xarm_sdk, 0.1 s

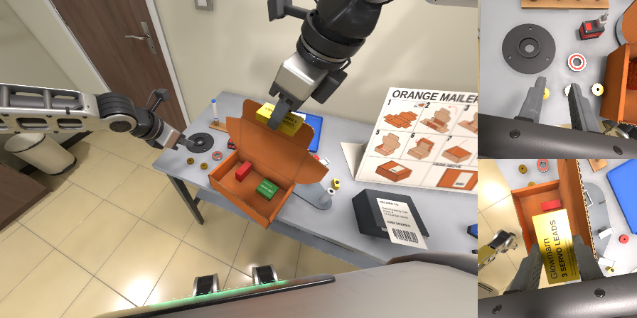R 358 -126 302, 26 14 -96, 68 -73 8, 38. L 496 108 130, 41 -40 -82, -73 -69 -3, 30. Base. Head -8 52. Camera 114 -10 492, 61 -9 -78, -14 -99 0
right.set_servo_cartesian([357.8, -125.9, 301.7, 175.1, -16.4, 44.2])
right.set_gripper_position(297)
left.set_servo_cartesian([495.8, 107.7, 129.6, -178.0, -34.6, -47.6])
left.set_gripper_position(233)
base.move(0.0, 0.0, 0.0)
head.move(-8.0, 51.7)

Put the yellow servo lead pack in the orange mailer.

right.set_servo_cartesian([343.3, -95.8, 262.4, 175.6, -16.5, 44.2])
right.set_gripper_position(0)
left.set_servo_cartesian([496.0, 107.7, 129.5, -178.1, -34.6, -47.6])
base.move(0.1, 0.0, 0.0)
